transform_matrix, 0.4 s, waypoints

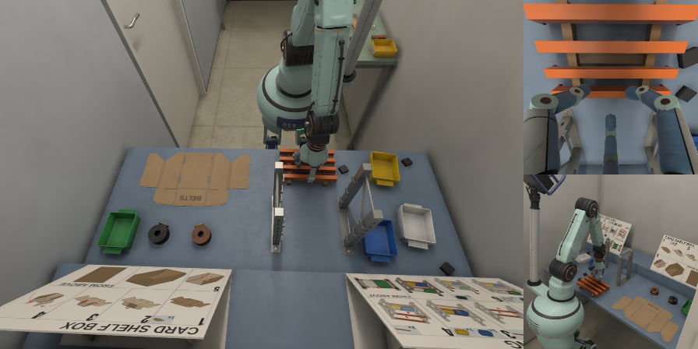R 322 47 81, 0 0 -100, 51 86 0, 55, tips 0 -42 147, 28 16 147, -28 16 147. Base. Camera 803 -94 842, -52 -4 -86, -4 100 -2
matrix: -0.859 0.512 0.002 0.322 0.512 0.859 0.003 0.047 0.000 0.003 -1.000 0.081; gripper: 0.055; thumb: 0.000 -0.042 0.147; index: 0.028 0.016 0.147; middle: -0.028 0.016 0.147
base: 0.000 0.000 0.000

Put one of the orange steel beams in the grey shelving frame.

matrix: -0.860 0.510 0.005 0.322 0.510 0.860 0.006 0.047 -0.002 0.008 -1.000 0.077; gripper: 0.025; thumb: 0.000 -0.025 0.144; index: 0.011 0.006 0.141; middle: -0.011 0.007 0.141
